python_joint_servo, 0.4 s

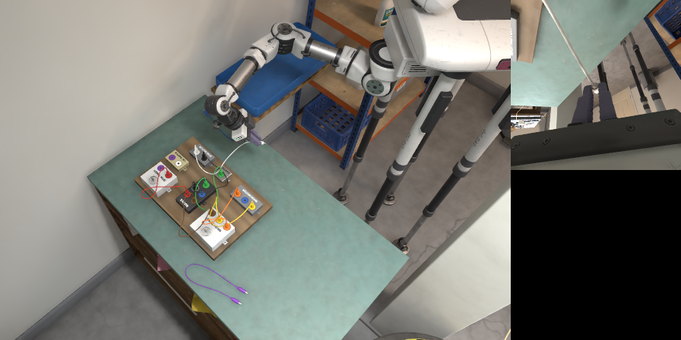R joints 33 96 -96 89 -52 103 61, 660 120 173, -59 4 -81, -5 -100 -1, 10. Torso joints 690. Base. Camera 741 1018 1385, -5 -54 -84, -100 5 2
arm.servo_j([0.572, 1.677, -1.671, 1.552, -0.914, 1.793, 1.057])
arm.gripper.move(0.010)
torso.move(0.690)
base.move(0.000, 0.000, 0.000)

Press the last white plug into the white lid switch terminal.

arm.servo_j([0.422, 1.779, -1.696, 1.284, -1.092, 1.800, 0.693])
arm.gripper.move(0.000)
